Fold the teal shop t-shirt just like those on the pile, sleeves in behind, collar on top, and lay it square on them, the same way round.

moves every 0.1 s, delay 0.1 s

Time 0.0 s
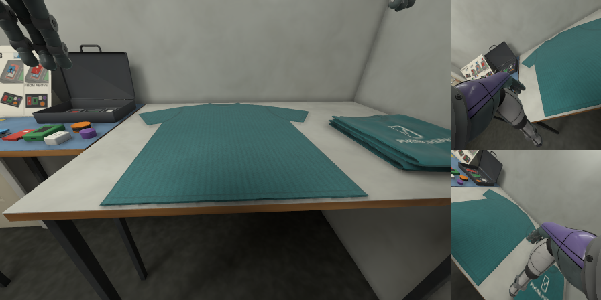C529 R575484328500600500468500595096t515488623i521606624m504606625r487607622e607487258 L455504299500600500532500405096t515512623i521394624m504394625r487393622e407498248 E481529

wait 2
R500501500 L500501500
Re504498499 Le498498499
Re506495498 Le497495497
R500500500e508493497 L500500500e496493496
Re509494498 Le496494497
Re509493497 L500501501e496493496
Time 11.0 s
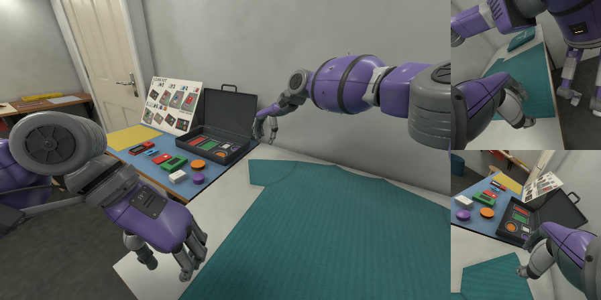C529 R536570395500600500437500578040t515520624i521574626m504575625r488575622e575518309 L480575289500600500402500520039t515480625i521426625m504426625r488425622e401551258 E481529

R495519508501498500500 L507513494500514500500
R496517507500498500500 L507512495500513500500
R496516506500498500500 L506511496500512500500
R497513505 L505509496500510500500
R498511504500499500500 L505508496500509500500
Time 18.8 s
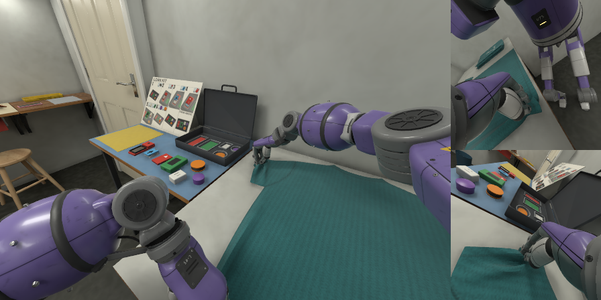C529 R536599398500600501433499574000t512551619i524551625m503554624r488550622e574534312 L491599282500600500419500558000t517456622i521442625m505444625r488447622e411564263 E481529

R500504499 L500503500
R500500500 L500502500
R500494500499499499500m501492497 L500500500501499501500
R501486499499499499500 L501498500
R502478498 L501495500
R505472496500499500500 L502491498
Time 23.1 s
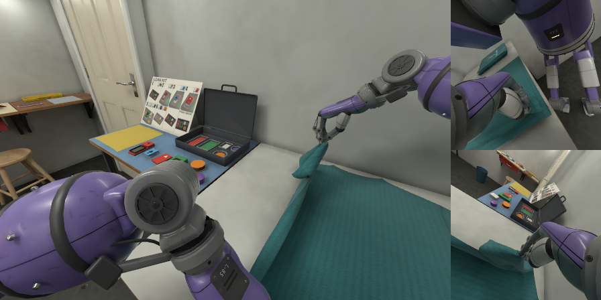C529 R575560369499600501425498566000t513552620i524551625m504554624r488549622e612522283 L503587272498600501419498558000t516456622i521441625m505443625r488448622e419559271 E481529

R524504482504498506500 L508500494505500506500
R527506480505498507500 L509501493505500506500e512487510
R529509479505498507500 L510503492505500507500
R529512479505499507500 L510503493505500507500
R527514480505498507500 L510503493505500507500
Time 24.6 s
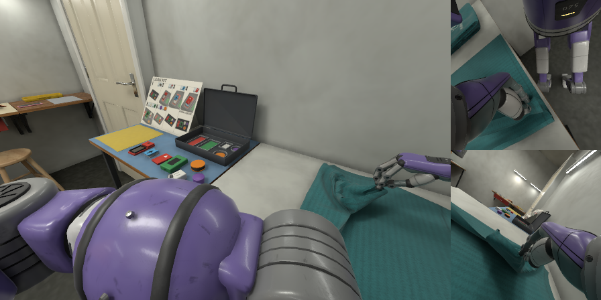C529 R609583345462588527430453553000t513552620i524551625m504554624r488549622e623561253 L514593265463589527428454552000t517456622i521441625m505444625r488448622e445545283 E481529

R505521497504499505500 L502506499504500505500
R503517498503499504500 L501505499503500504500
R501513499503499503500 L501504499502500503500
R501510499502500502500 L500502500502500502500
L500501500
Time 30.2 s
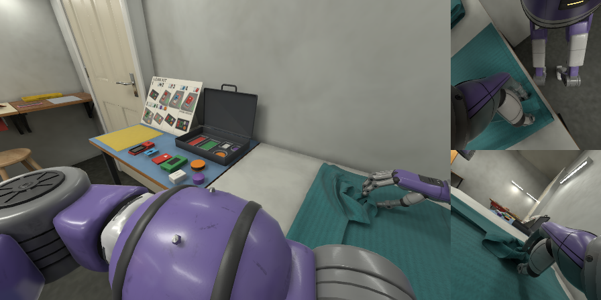C529 R607593346454582533433443548030t515524624i521570625m504570625r487570622e621567253 L515595264454582534433443548030t515476625i521431626m504430625r488430622e453543284 E481529

R511499492496499495500e500498498 L508498495496500495500
R514499490496500495500e499502498 L509498494496500495500
R514499490496501495500e499503498 L509498493496500494500
R512499491496500494500t500497500i500502500m500503500r500503500 L508498493496500494500t500502500i500498500m500498500r500498500
R509497493495500493500t500495500i500505500m500505500r500505500 L506497495495500493500t500505500i500495500m500495500r500495500
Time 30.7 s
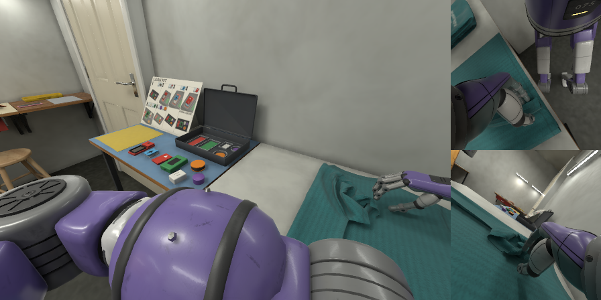C529 R614593341462588527428453552030t515524624i521570625m504570625r487570622e621567253 L520594261462588528429452551030t515476625i521431626m504430625r488430622e453546284 E481529

R507495495494500491500i500504500 L505496497494500491500e487501499
R505492496492500489500 L504494498492500489500e480493499
R504490497492500488500 L502492498492500489500e479492498
R504485498492500488500 L502490498491500488500e478495496
R503483498491500489500 L502489499491500488500e479503495
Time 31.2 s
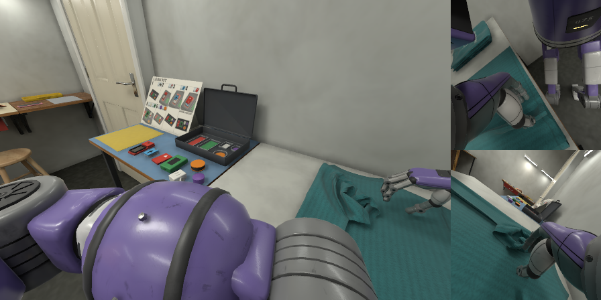C529 R618590338478596517422472556040t515520624i521574625m504574625r487575622e624560252 L523592258477596517422471556040t515481625i521426626m504425626r488425622e446545283 E481529

R502481498491500489500 L501487500492500489500
R501480499492500489500 L501487500492500489500
R500482500494500491500 L500489500493500491500
R500486500495500493500 L500491500495500493500
R500493500497500496500 L500495500497500496500
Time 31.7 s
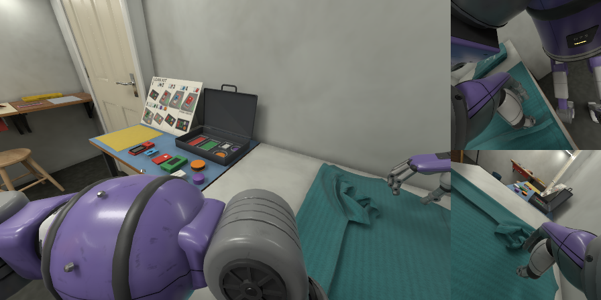C529 R620581337497600503419496558040t515519624i521574625m504575625r487575622e625552256 L524586257496600503419495558040t515481625i521426626m504425626r488425622e436549281 E481529

hold
hold
Ri500501500
Rt515505500i501511500m500505501r500501500
Rt541527492i502535495m500521503r500512501
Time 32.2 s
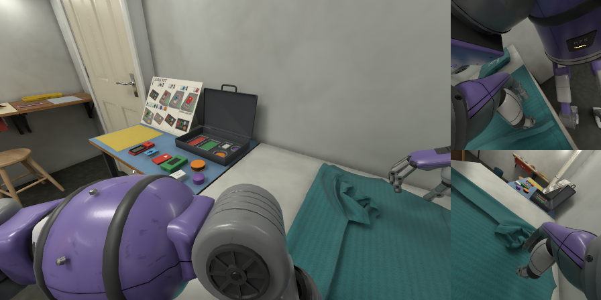C529 R620579337500600500419500558040t515519624i521575625m504575625r487575622e625550257 L524584257500600501419500558040t515481625i521426626m504425626r488425622e435551280 E481529

Rt551548477i504556482m500554495r498529500
Rt536562461i505552476m500567479r496557485
Rt501562456i503532479m501552475r496552480
Rt488540471i502513488r497536478
Rt486519486i501506493m500509491
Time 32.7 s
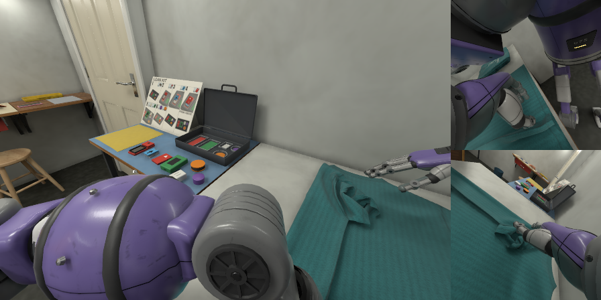C529 R620579337500600500419500558035t568594580i526639602m504648607r483635607e625550257 L524584257500600501419499558040t515481625i521426626m504425626r488425622e435551280 E481529

Rt492505499r500506493
Rt496502500m500502498r500503497 Lt500495500i500505500m500503500r500503500
R497501501 L497500503t500489500i500511500m500509500r500509500
R493503502t499500500 L493500506t500488500i500507500m500512500r500512500
R487506503 L489500510t500495500i500508500m500506500r500506500
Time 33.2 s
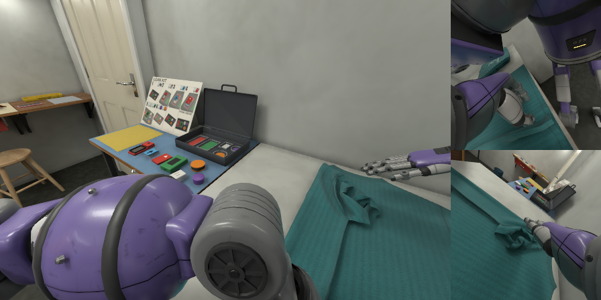C529 R619580337500600500419500558030t556604574i527643597m504654602r482645597e625550257 L524585258500600501419499558027t515474625i521433626m504431626r487431622e434551280 E481529

R483508504 L487501512t500496500m500505500r500505500
R482509504 L486501514t500495498i500507498m500502499
R483510504 L486502514t500498499i500502499m500503499
R485511504 L487502512m500501500
R488512503 L489503510t500501501
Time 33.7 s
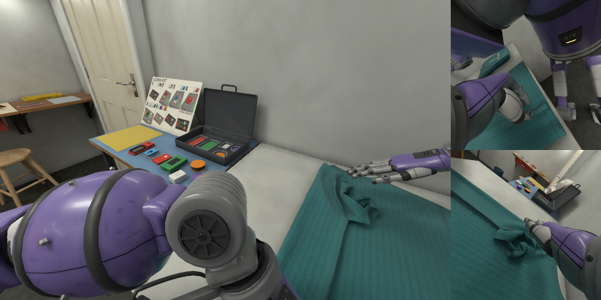C529 R611584339500600500419500558030t556604574i527644597m504654602r482645598e625552257 L517585264500600501419500558012t515467624i521440625m504438625r487438622e428552277 E481529

R490513502499499500500 L492503509
R493513500 L495504507i500499500
R496514500 L498507505
R499518499 L500510504
R500520499 L501514504
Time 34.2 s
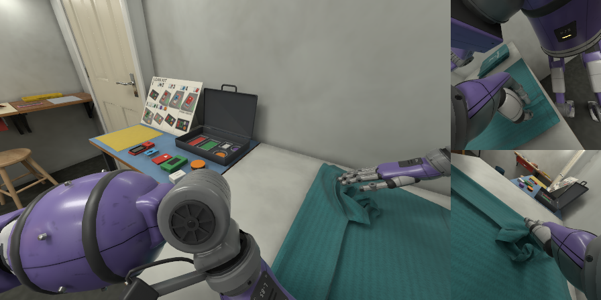C529 R607591340501600499418501558030t556603574i527644597m504654602r482645598e625552257 L514588268500600501419500558014t515468624i521439625m504438625r487438622e425554275 E481529

R500520499 L500517503e499507498
R499517499e501501496 L500517502e499506498
R499513498 L500513501
R501508498 L502508498
R503504497 L504504496
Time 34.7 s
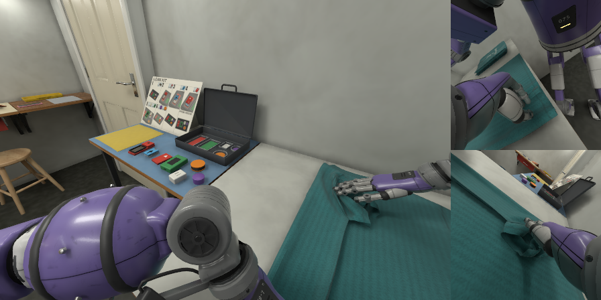C529 R607600339500600499418501558030t556603574i527644597m504654602r482645598e625553255 L514595269500600501419499558014t515468624i521439625m504438625r487438622e425557274 E481529

R506502495 L507502493
R508502494 L509502490
R511501493 L511502487
R512501492 L512501487
R513501491 L512501487
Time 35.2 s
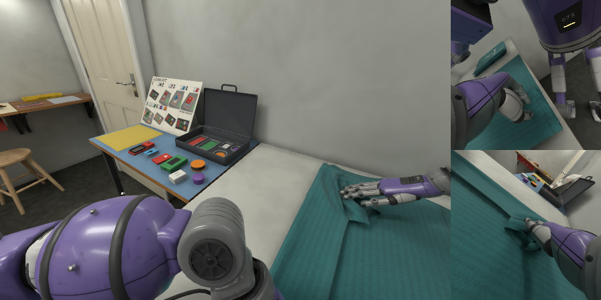C529 R611601336500600499418501558030t556603574i527644597m504654602r482645598e625556253 L518596265500600501419499558014t515468624i521439625m504438625r487438622e428559275 E481529

R513501491 L512501487
R513501492 L511501488
R512501492500500500500 L510500489
R513501492 L510500490
R514501491 L511500490
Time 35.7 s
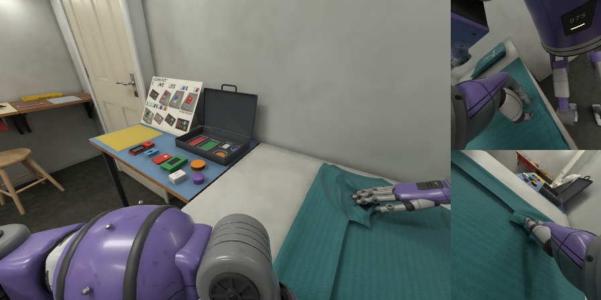C529 R617601331500600500418500558030t556603574i527644597m504654602r482645597e625558250 L524597258500600501419499558014t515468624i521439625m504438625r487438622e433559277 E481529

R514500492 L510501491
R513501492 L509501491
R511501493 L507500493
R508501495 L506500495e505497502
R504500497
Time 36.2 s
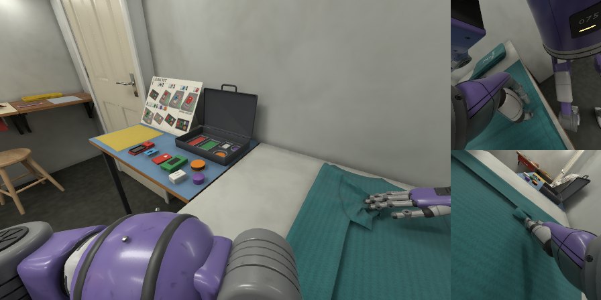C529 R624602328500600500418500558030t556603574i527644597m504654602r482645597e625559247 L529597254500600501419499558014t515468624i521439625m504438625r487438622e438560279 E481529

hold
R500500500
hold
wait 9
R503500499 L500498500t500504500i500497500m500497500r500497500
R506500497 L500496500499500500500t500508500i500492500m500492500r500492500
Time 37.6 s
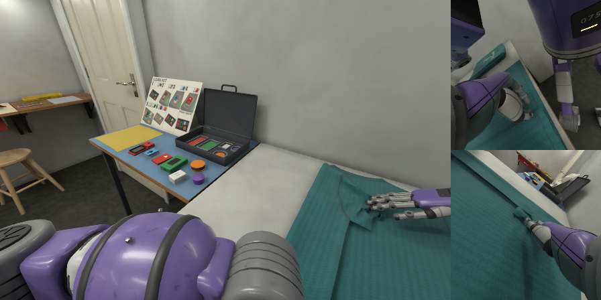C529 R624602327500600499418500558030t556603574i527644597m504654602r482645597e625560247 L529597254500600501419499558014t515468624i521439625m504438625r487438622e439559279 E481529

R509499495 L500494500m500493500
R511499493 L500493500
R513500493 L500493500
R514500493 L500493500
R514499493 L500493500
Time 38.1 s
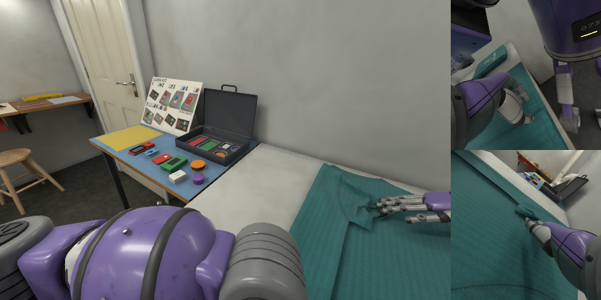C529 R630602324500600500418500558030t556603574i527644597m504654602r482645597e625560246 L529594254500600500419500558029t515475624i521431625m504431625r487430622e439558280 E481529

R514499492501501500500 L500493500
R515500492 L500494500
R515500492500500500500 L500494500
R516500493 L500494500
R517499492 L500495500
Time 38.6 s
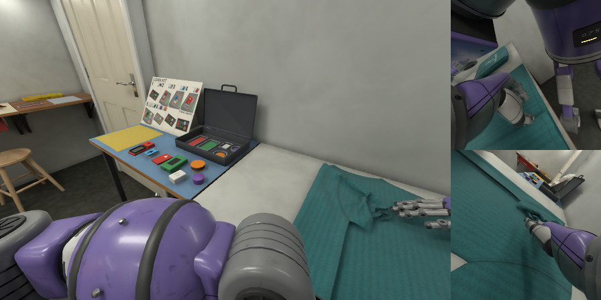C529 R637601320500600500419499558030t556603574i527644597m504654602r482645597e625560245 L529590254500600500419500558029t515475624i521431625m504431625r487430622e440556280 E481529

R518499491 L500495501
R518499491 L500495501
R517500492 L499495501
R515499493 L499496500
R513498495 L499496501
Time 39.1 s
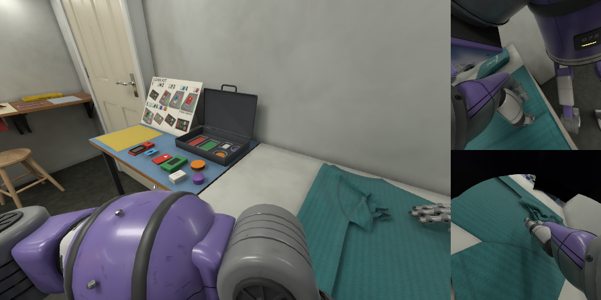C529 R646601316500600500419499558030t556603574i527644597m504654602r482645597e625558247 L529588254500600500419500558029t515475624i521431625m504431625r487430622e440555280 E481529

R510495496 L499496501
R508490496 L498496501
R507484497 L498496501
R506478497 L498497501
R504475498 L498497502
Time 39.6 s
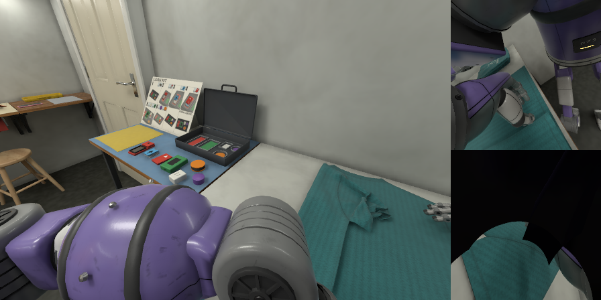C529 R651597314500600500419500558030t556603574i527644597m504654602r482645597e626555249 L528586255500600500419500558029t515475624i521431625m504431625r487430622e439554281 E481529

R503478499
R501482500 L499498501
R501491500
hold
R500500500
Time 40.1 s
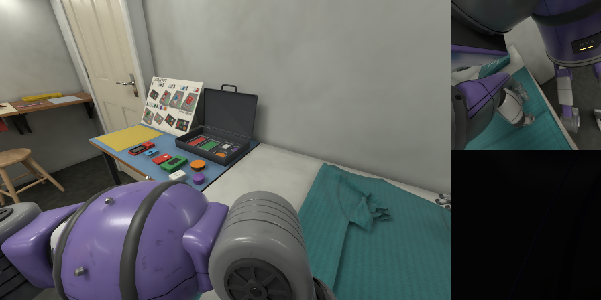C529 R652587313500600500419500558030t556603574i527644597m504654602r482645597e626552250 L528585255500600500419500558029t515475624i521431625m504431625r487430622e439553281 E481529

hold
Re501497498
hold
R498500501 B499499500
R497500502 B497498500
R497500502 B496497500
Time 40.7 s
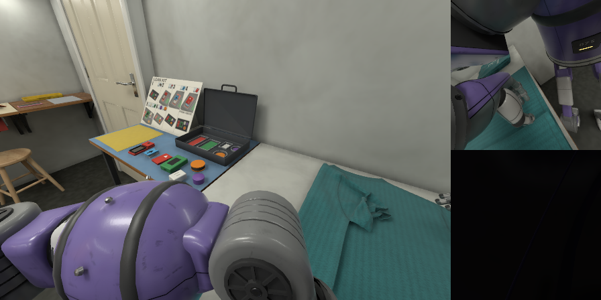C529 R652587314500600500419500558030t556603574i527644597m504654602r482645597e626551250 L528585255500600500419500558029t515475624i521431625m504431625r487430622e439553280 E481529

R496500503 L500500500500499500500 B495497500
R494500504 B495496500
R493500505 B494495500
R493501505 B493494500
R492501506 B492494500
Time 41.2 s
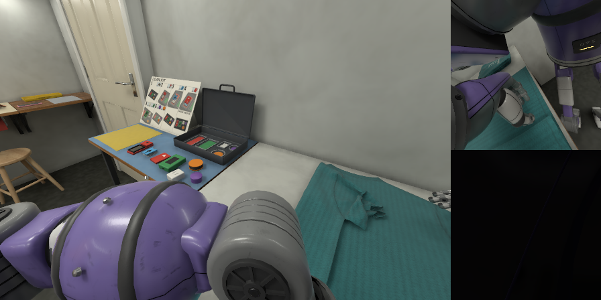C529 R650587315500600500419500558030t556603574i527644597m504654602r482645597e627552249 L528585255500600500418500558029t515475624i521431625m504431625r487430622e439553280 E481529

R491500506 B491493500
R489499506 B490493500
R489500507 B489492500
R489500508 B489492500
R488500508 B488491500
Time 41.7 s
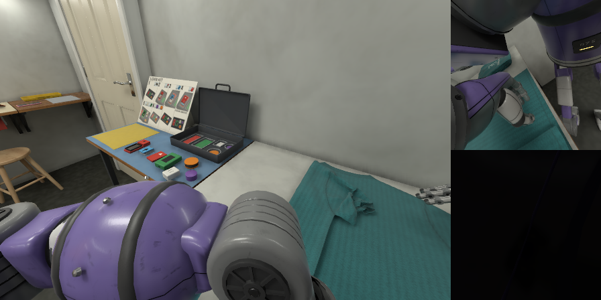C529 R644587319500600500419500558030t556603574i527644597m504654602r482645597e626553249 L528585255500600500418500558029t515475624i521431625m504431625r487430622e438553280 E481529

R487500509 B488491500
R487500509 B487490500
R487500509 B487490500
R486500509 B486489500
R485500509 B486489500
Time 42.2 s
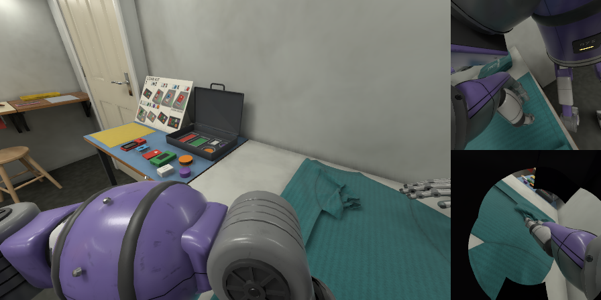C529 R638587323500600500419500558030t556603574i527644597m504654602r482645597e626554250 L528585255500600500418500558029t515475624i521431625m504431625r487430622e438553280 E481529

R485500510 B486489500
R486500510 B486490500
R485499510 L500500500 B486490500
R485500509 B486489500
R486500509 B486489500
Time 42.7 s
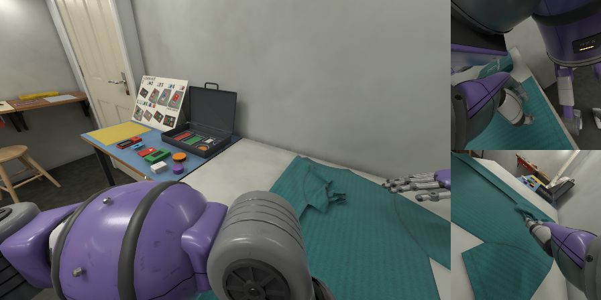C529 R630587328500600500419500558030t556603574i527644597m504654602r482645597e626554251 L528585255500600500418500558029t515475624i521431625m504431625r487430622e439553280 E481529

R486501510 B486489500
R486500510 B487490499
R486499510e500495503 B487490499
R487500509e501493504 B487490500
R487500508 B487491501
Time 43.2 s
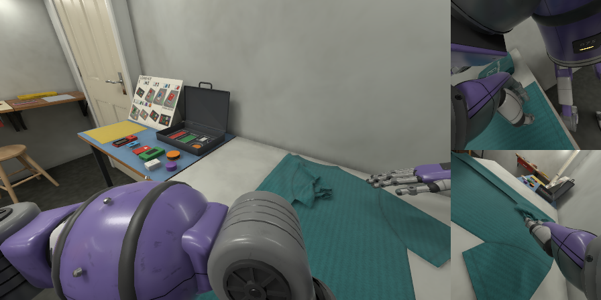C529 R623587333500600500419500558030t556603574i527644597m504654602r482645597e626552253 L528585255500600500418500558029t515475624i521431625m504431625r487430622e439553280 E481529

R488500508 B488491500
R488499508 B489492500
R490500507 B490492500
R490500507 B490493500
R490500507 B491493500
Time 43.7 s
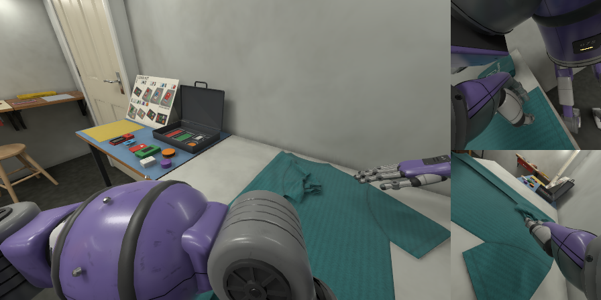C529 R616587337500600500419500558030t556603574i527644597m504654602r482645597e625550255 L528585255500600500418500558029t515475624i521431625m504431625r487430622e438553281 E481529

R492500505 B492494500
R492500505 B493494500
R493500505 B493495500
R494500504 B494495500
R496500503 B495496500
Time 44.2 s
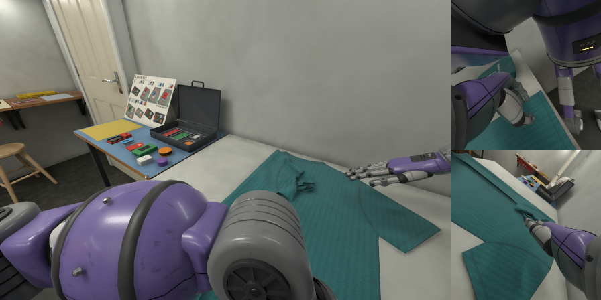C529 R612587340500600500419500558030t556603574i527644597m504654602r482645597e625548257 L528585255500600500418500558029t515475624i521431625m504431625r487430622e439553280 E481529

R497500502 B497497500
R497500502 B498499500
B499499500
hold
hold
